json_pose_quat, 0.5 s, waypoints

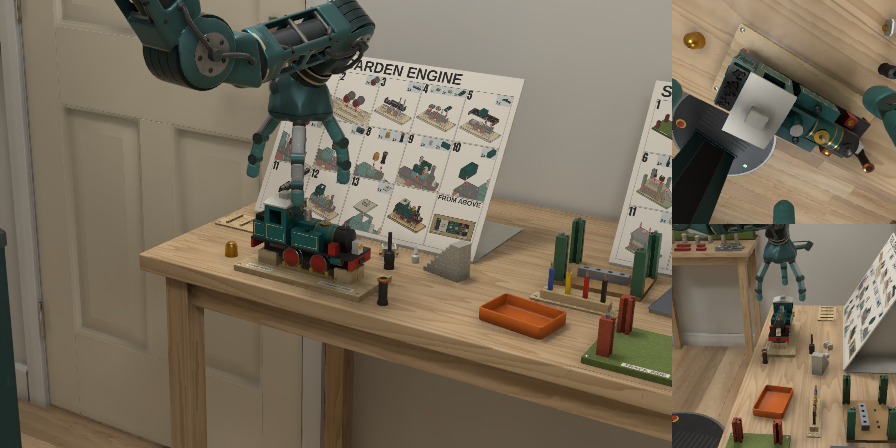R 509 51 948, 0 0 -100, 20 -98 0, 132, tips 0 -84 152, 61 35 156, -59 34 156. Base. Camera -600 -1058 1433, 69 64 -33, 69 -73 2
{"arm": {"position": [0.509, 0.051, 0.948], "rotation": [0.001, -0.995, -0.102, 0.000], "gripper": 0.132, "thumb": [0.000, -0.084, 0.152], "index": [0.061, 0.035, 0.156], "middle": [-0.059, 0.034, 0.156]}, "base": [0.000, 0.000, 0.000]}

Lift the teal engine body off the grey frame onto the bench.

{"arm": {"position": [0.508, 0.050, 0.929], "gripper": 0.122, "thumb": [0.000, -0.086, 0.152], "index": [0.054, 0.031, 0.156], "middle": [-0.051, 0.029, 0.156]}}
